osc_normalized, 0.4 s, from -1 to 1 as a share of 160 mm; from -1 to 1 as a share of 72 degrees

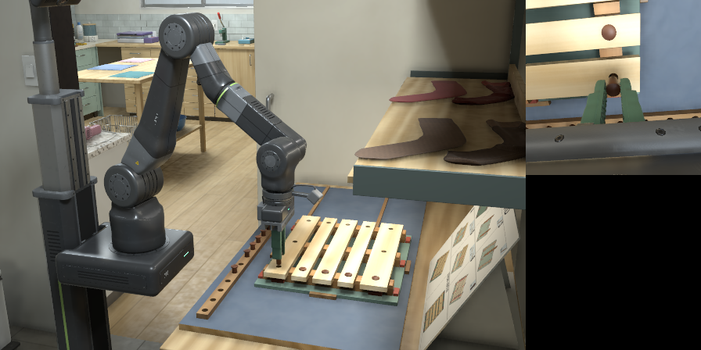R 504 -155 91, 0 0 -100, 0 -100 0, 15. Base. Camera 858 -1387 685, -29 91 -30, 96 30 -2

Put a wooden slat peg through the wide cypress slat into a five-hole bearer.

[0.002, -0.006, -0.041, 0.000, 0.000, 0.000, 1.00, 0.000, 0.000, 0.000]
